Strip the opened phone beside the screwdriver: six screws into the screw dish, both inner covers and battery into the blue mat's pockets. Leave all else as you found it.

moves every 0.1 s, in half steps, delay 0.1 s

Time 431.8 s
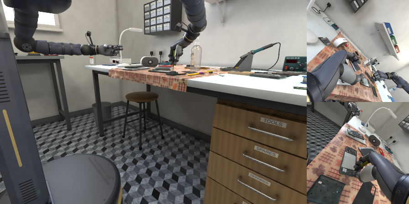C517 R527508472488599509446486583004t516538624i524560626m506553624r490543556l478542551e517442381 L442486520585500447447500415035t515478624i524428625m506428625r490460566l478461559e330483471

Rt500497500i500503500m500505501
hold
Rm500503500
Ri500499500
R499512497497520501500t500499500m500503500r500499502l500499501
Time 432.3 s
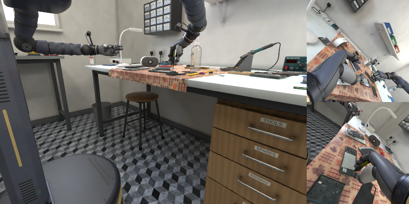C517 R527508472488599509446486583011t516535624i524564626m506558624r490543556l478542551e517442381 L442486520585500447447500415035t515478624i524428625m506428625r490460566l478461559e330483471

R498512496498552499500t499498500l500500502e514486442
R495512492498568499500m500503501r500498506l501498505e517472433
R495512492500556500500t499498501r500499504l501499503e512474455
R496512495500540500500l501497504e512466482
R497512498499534502500r500500502l501499503e512460493
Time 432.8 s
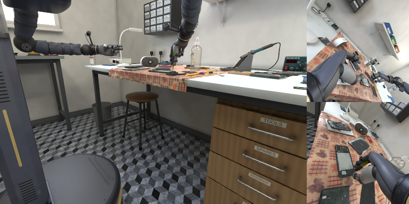C517 R527508471493599513487486598015t515532624i524563626m506562625r490541561l478540555e520437370 L442486519585500447447500415035t515478624i524428625m506428625r490460566l478461559e330483471

R497512498499532502500e509466501
R496512495499530502500r500500502e506476502
R496512495499530502500r500500502l500500502e500500493
R495512497497536501500r500500502e490540479
R496512500498540499500r500500502e481566474
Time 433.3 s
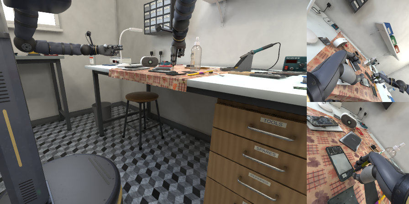C517 R526508471496599515516486598015t515532625i524562626m506562625r490541564l479539559e522430369 L442486520585500447447500415035t515478624i524428625m506428625r490460566l478461559e330483471

R499512497498544499500e477568480
R500512496498544499500
R498512499497552501500
R496512502499574502500
R495512504500592500500e468564550
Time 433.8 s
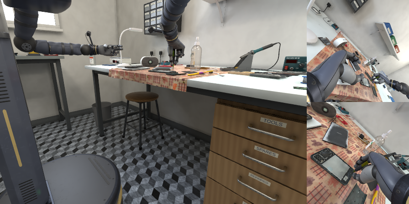C517 R526508471503599514558487580015t515532625i524562626m506562625r490541565l479539559e517445365 L442486519585500447447500415035t515478624i524428625m506428625r490460566l478461559e330483471

R493512503498598499500e464558574
R495512504498598499500e458552592
R497510505498600499500e451542602
R495510504497584501500e455530592
R494510501497544501500
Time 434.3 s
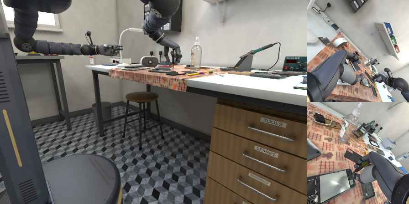C517 R525508473514599507599486504015t515532625i524562626m506562625r490541565l479539559e507459385 L442486520585500447447500415035t515478624i524428625m506428625r490460566l478461559e330483471

R498510499497514501500
hold
hold
hold
hold
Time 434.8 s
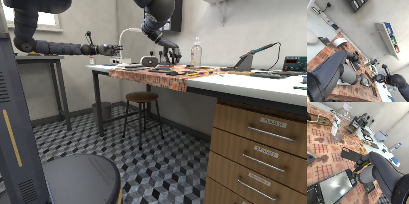C517 R525508473514599505599486492015t515532625i524562626m506562625r490541565l479539559e504461392 L442486519585500447447500415035t515478624i524428625m506428625r490460566l478461559e330483471

hold
hold
hold
hold
hold
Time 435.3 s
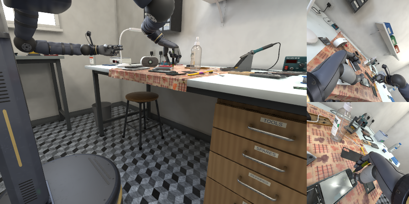C517 R525508473514599505599486492015t515532625i524562626m506562625r490541565l479539559e504461392 L442486520585500447447500415035t515478624i524428625m506428625r490460566l478461559e330483471

hold
hold
hold
Rt500506500i500494500m500495500
hold
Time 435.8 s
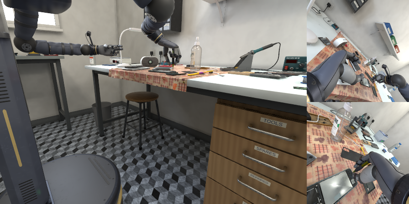C517 R525508473514599505599486492015t515532625i524562626m506562625r490541565l479539559e504461392 L442486520585500447447500415035t515478624i524428625m506428625r490460566l478461559e330483471

Ri500494500m500495500
Rt500503498i500498498m500500499
Rt501510496i499495497m500497497r500500498l500500498
Rt501515494i498493497m500495497r500500497l501500497
R499510497500498500500t501516494i498492497m500493497
